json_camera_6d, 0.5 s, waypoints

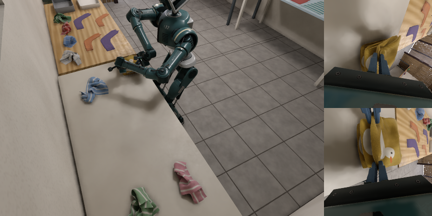R -193 -348 1517, -55 14 82, -41 -90 -13, 6. L -301 -310 1482, -11 -4 99, -21 -98 -7, 7. Base. Camera 1879, 1 -64 -77
{"right": {"position": [-0.193, -0.348, 1.517], "rotation": [-0.721, 0.410, -0.558, -0.415, -0.901, -0.125], "gripper": 0.006}, "left": {"position": [-0.301, -0.310, 1.482], "rotation": [-0.971, 0.215, -0.101, -0.209, -0.976, -0.067], "gripper": 0.007}, "base": [0.000, 0.000, 0.000]}

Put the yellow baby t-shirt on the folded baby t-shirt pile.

{"right": {"position": [-0.189, -0.339, 1.521], "rotation": [-0.719, 0.412, -0.560, -0.418, -0.900, -0.126], "gripper": 0.005}, "left": {"position": [-0.297, -0.301, 1.485], "rotation": [-0.971, 0.215, -0.102, -0.208, -0.976, -0.068], "gripper": 0.004}, "base": [0.000, 0.000, 0.000]}
